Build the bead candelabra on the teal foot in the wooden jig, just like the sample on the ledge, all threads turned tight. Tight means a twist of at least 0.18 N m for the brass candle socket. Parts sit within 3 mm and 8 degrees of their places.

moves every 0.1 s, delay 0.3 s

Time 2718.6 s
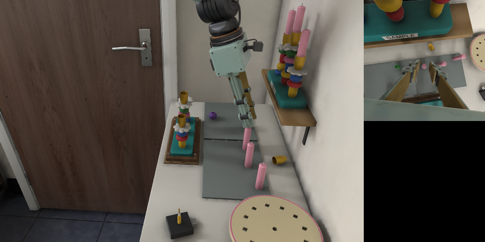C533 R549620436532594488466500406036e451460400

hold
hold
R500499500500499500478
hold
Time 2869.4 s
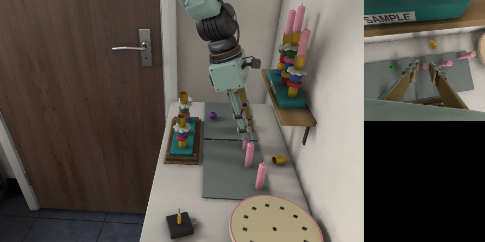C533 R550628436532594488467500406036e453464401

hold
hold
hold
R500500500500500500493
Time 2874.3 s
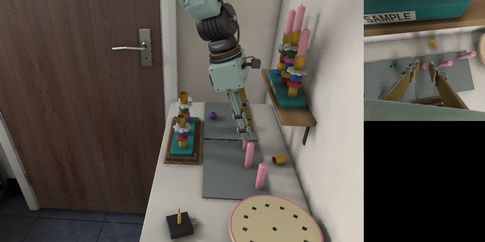C533 R550628436532594489467500406036e453464401

hold
hold
hold
R500499500500500500493
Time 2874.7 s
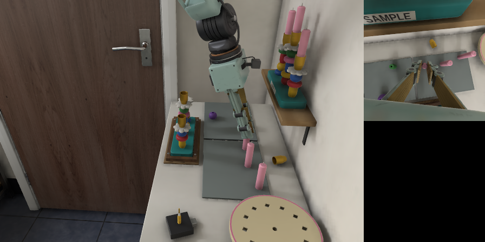C533 R550628436532594489467500406018e453464401

R500500500500500500504
hold
R500500500
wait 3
R500491500
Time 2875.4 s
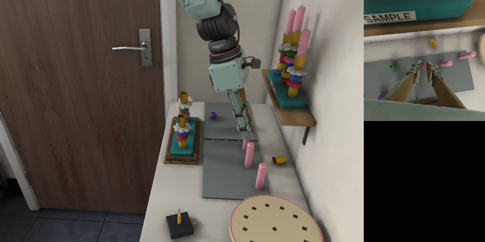C533 R550628436532594489466500406018e453464401

R500484500
R499490500
R501504500
R501512500
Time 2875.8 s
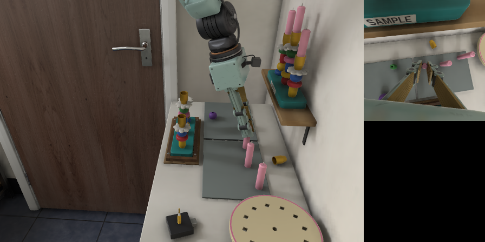C533 R549624436532594489467500406018e452462401

R500510500
R500506500
hold
R500500500
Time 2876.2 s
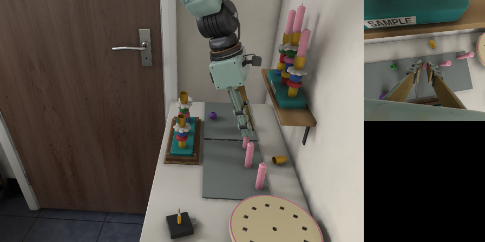C533 R550627436532594488466500406018e453464401

hold
R500501500500500500511
hold
hold
hold
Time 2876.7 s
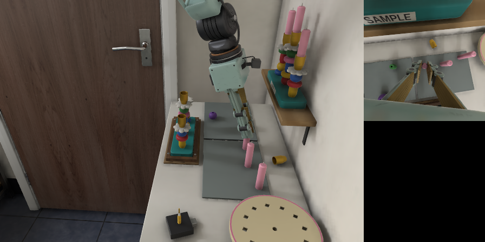C533 R550628436532594489467500406018e453464401

hold
hold
hold
hold
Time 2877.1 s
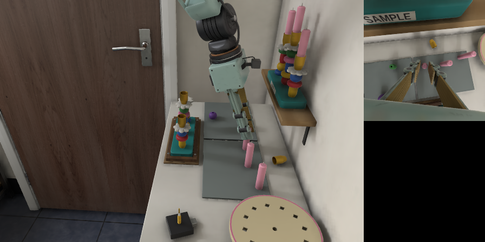C533 R550628436532594489467500406030e453464401

R500482500
R500467500500500500506
R499466500
R500481500
R500493500
hold
